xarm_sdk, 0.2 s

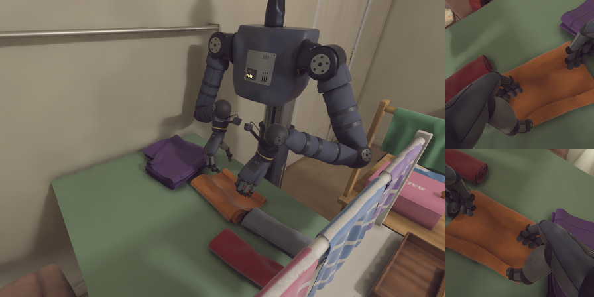R 316 2 894, -28 29 -92, 93 -15 -33, 56, tips 15 12 124, 21 82 125, 4 82 126, -12 82 122, -28 85 110. L 341 141 894, -35 -18 -92, -93 15 33, 56, tips 15 -11 125, 21 -82 125, 4 -82 125, -13 -83 122, -28 -85 109. Base. Camera 909 486 1441, -66 -54 -53, -65 76 3
right.set_servo_cartesian([316.0, 2.4, 893.8, -160.1, -13.1, 75.9])
right.set_gripper_position(492)
right.move_thumb(15.1, 11.6, 124.3)
right.move_index(21.3, 81.9, 125.3)
right.move_middle(3.8, 82.2, 125.5)
right.move_ring(-12.5, 82.5, 121.9)
right.move_little(-27.9, 85.0, 109.6)
left.set_servo_cartesian([341.0, 141.0, 893.7, 160.2, -13.1, -94.8])
left.set_gripper_position(493)
left.move_thumb(15.0, -11.3, 124.5)
left.move_index(21.4, -81.9, 125.4)
left.move_middle(4.1, -82.2, 125.2)
left.move_ring(-12.7, -82.6, 121.5)
left.move_little(-27.8, -85.2, 109.1)
base.move(0.0, 0.0, 0.0)

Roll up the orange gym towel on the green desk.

right.set_servo_cartesian([347.4, -3.9, 892.4, -164.2, -13.6, 76.8])
right.set_gripper_position(539)
right.move_thumb(15.1, 8.6, 124.3)
right.move_index(21.3, 84.9, 125.3)
right.move_middle(3.8, 85.2, 125.5)
right.move_ring(-12.4, 85.4, 121.9)
right.move_little(-27.9, 88.0, 109.6)
left.set_servo_cartesian([370.9, 134.5, 892.3, 164.1, -13.6, -95.7])
left.set_gripper_position(540)
left.move_thumb(15.0, -8.3, 124.5)
left.move_index(21.4, -84.8, 125.4)
left.move_middle(4.1, -85.2, 125.2)
left.move_ring(-12.7, -84.7, 121.5)
left.move_little(-27.7, -87.2, 109.1)
